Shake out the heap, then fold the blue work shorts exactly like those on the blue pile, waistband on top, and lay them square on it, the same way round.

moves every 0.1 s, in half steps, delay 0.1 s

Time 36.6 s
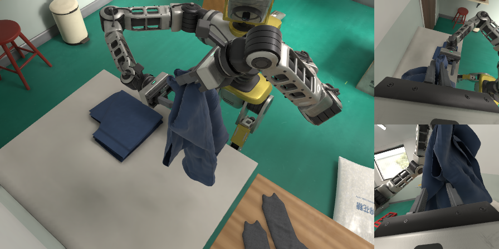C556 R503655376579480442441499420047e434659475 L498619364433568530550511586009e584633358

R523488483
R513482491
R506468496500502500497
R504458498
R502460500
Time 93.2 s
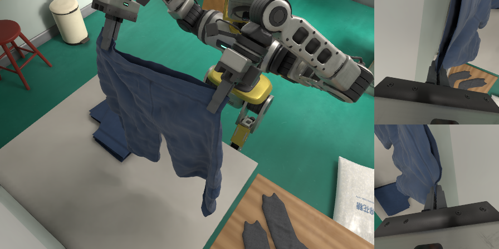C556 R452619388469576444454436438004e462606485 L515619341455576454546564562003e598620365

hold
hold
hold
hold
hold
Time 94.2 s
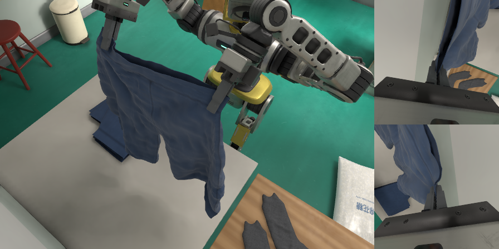C556 R452619388469576444454436438004e462606485 L515619341455576454546564562003e598620365

hold
hold
R500498500498498496500
R502498500495492492500
R502498500491488489500
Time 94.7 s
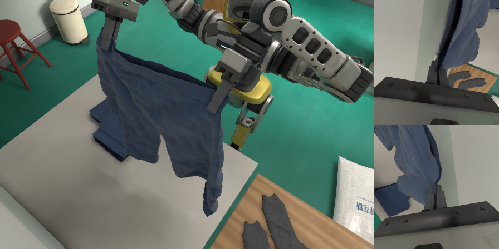C556 R452618388471576442454436438004e462606485 L515619341455576454546564562003e598620365

R502500500489484485500
R504498498487482483500
R504498498487484483500
R502498498489488487500
R502498500493490492500
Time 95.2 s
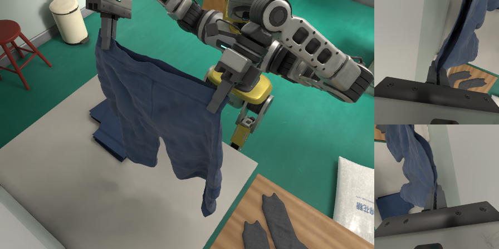C556 R452618388491572431454436439004e455612489 L515619341455576454546564562003e598620365

R502498500496494496500
hold
hold
hold
hold
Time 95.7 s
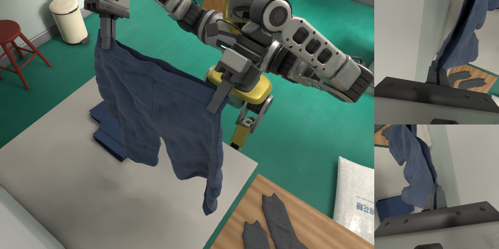C556 R453618388496570429455436439004e452614490 L515619341455576454546564562003e598620365

hold
hold
hold
hold
hold
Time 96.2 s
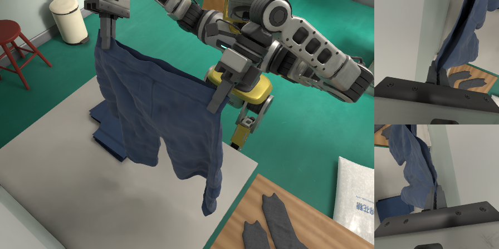C556 R453618388496571429455436439004e453614490 L515619341455576454546564562003e598620365

R483472479 L485472479
R469444458 L469446458
R461438447 L461438447
R469452458 L471450458
R485474481 L489472481
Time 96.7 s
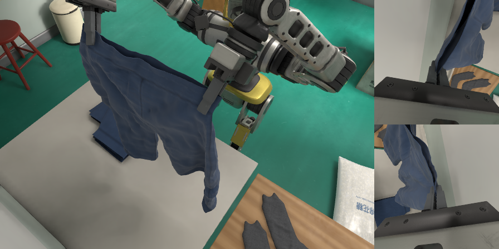C556 R446608379496571430455436438004e457611477 L509608332455577455546564562003e587616369

R503502508 L506504504
R520536531 L522536527
R529558544 L533560544
R535566548500500498500 L537566548
R537566550 L535566548
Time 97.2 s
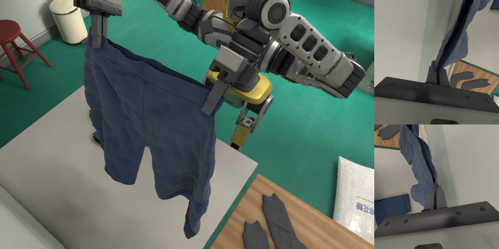C556 R450615384495570429455435439004e454613483 L513616337455576453545565561003e593618366

R537566548 L535566548e559524486
R529554540 L529556542
R517530521 L517528523
R500498498 L498498498
R480462473 L480462473
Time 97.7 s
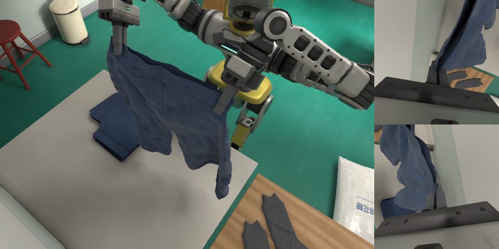C556 R457628394496570429454436439004e449619498 L520628347455576454545565561003e606624363

R467440458 L469440458
R463434454 L465432454
R465432452 L465432452
R465432452 L465432452
R469442458 L471440458
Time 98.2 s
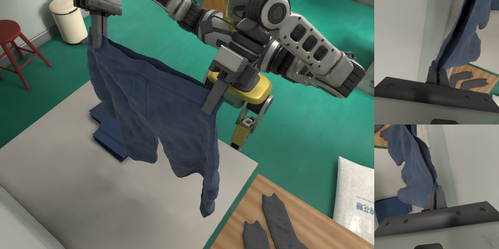C556 R448611382497571430454436438004e454613482 L511612335455577454546564562003e592618367

R481468479 L483466477
R498496502 L500498500
R518528525 L521530523
R531554542 L533556540
R535566550 L537566548
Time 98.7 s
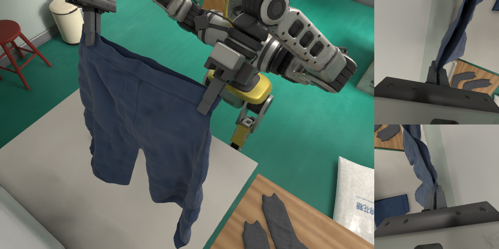C556 R448611381496571429454436439004e456612477 L511611334455576453545565561003e587616369

R535566550 L535566550
R535566548e480522567 L535566548
R533560544e486520557 L533560542e551522491
R520536525e492514532 L520534525
R502504502 L502502504
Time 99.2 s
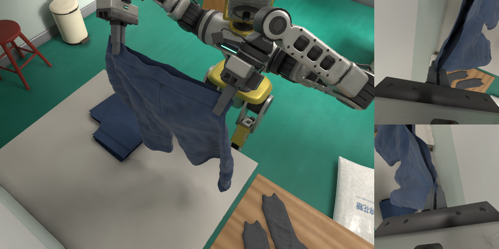C556 R457628394496570429454435439004e449619496 L520628346455576453545565561003e605624363

R481468477 L481470479
R469444460 L469444460
R465434454 L465434454
R465432452 L465432452
R465432452 L465430452
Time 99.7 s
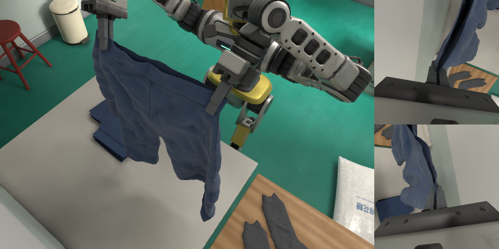C556 R451616385496571430454436438004e451615487 L513617338455577454546564562003e597620365

R467438456 L469436456
R480460475 L482462473
R494490496 L498490494
R515522523 L517522521
R529548544e467510580 L531550542
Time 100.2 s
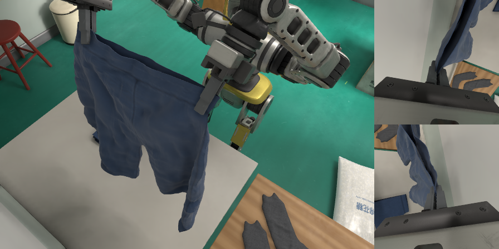C556 R446607378496571429454436438004e458612472 L509607332455576454546564561003e583614371

R537560552 L539562551
R531550542 L533550542
R515524521 L515524521
L502506504
R500500500
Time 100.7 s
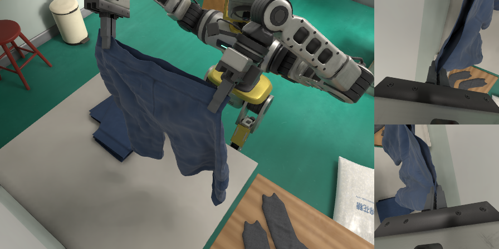C556 R453618388496570429454436439004e451615489 L516619341455576454545565561003e598620365

hold
hold
R500500500
hold
hold
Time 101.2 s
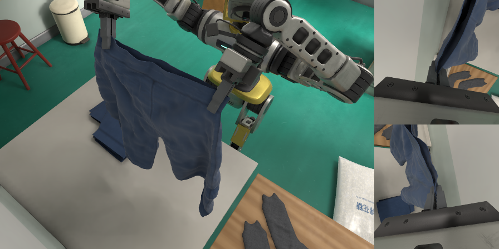C556 R453618388496571429454436438004e451615489 L515619341455576454546564562003e598620365

hold
hold
hold
hold
hold
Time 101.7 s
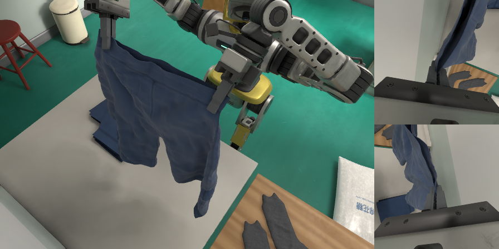C556 R453618388496571429454436438004e451615489 L515619341455576454546564562003e598620365

hold
hold
hold
hold
hold
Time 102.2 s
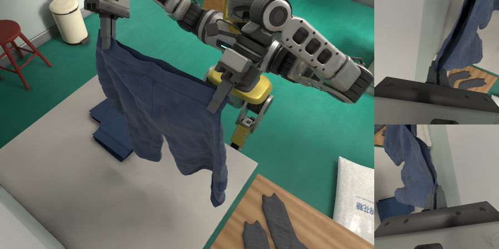C556 R453618388496571429454436438004e451615489 L515619341455576454546564562003e598620365

hold
hold
hold
hold
hold
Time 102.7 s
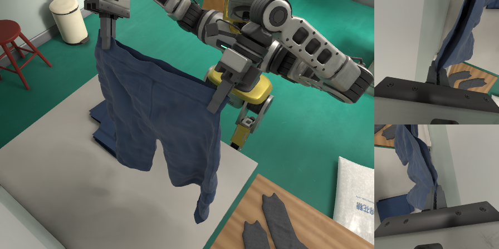C556 R453618388496571429454436438004e451615489 L515619341455576454546564562003e598620365

hold
hold
hold
hold
hold
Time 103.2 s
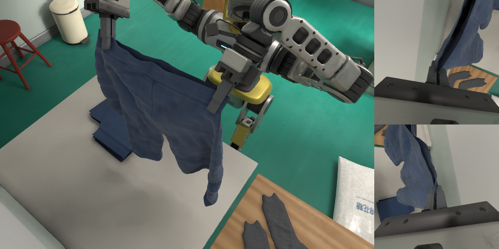C556 R453618388496571429454436438004e451615489 L515619341455576454546564562003e598620365

hold
hold
hold
hold
hold
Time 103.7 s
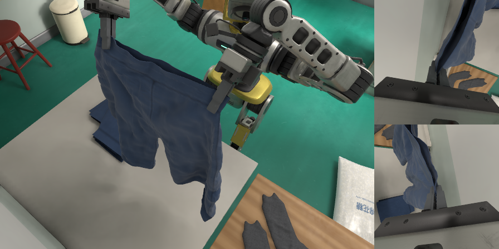C556 R453618388496571429454436438004e451615489 L515619341455576454546564562003e598620365

hold
hold
hold
hold
hold
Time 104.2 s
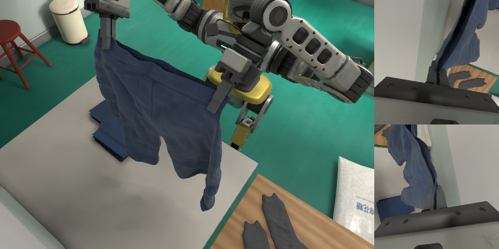C556 R453618388496571429454436438004e451615489 L515619341455576454546564562003e598620365

hold
hold
hold
hold
hold
